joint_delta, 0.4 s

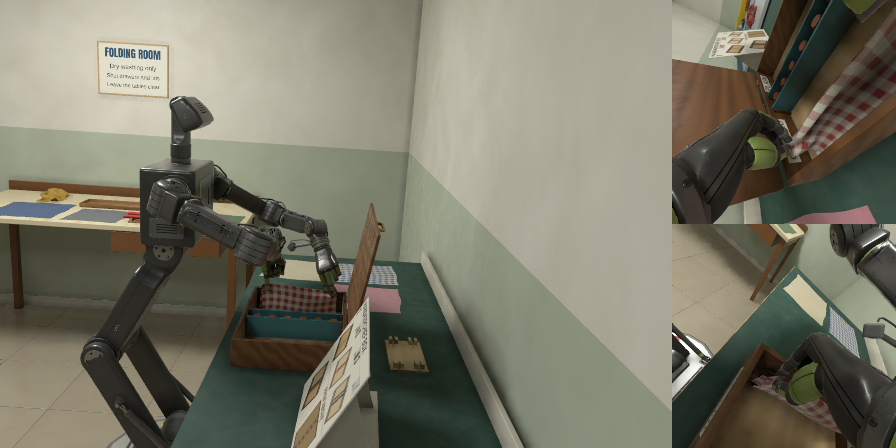R joints 75 31 -100 119 68 -44 2, 314 28 105, 1 0 -100, 0 100 0, 0, tips 15 32 124, 18 46 124, 6 45 63, -10 43 56, -22 42 51. L joints 56 31 -68 93 66 -50 -45, 532 32 106, 43 0 -90, 0 100 0, 0, tips 17 -51 122, 24 -64 125, 6 -59 125, -10 -43 56, -22 -42 50. Torso joints 474. Base. Camera 513 -1852 777, 1 97 -23, 100 1 6

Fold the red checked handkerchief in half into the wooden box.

R474543479496492531453500t502518494i503484492m500500500r500500500l501499500 L482459485464463523510500t500493497i499505499m500506498r499500500l500500500 B500500500
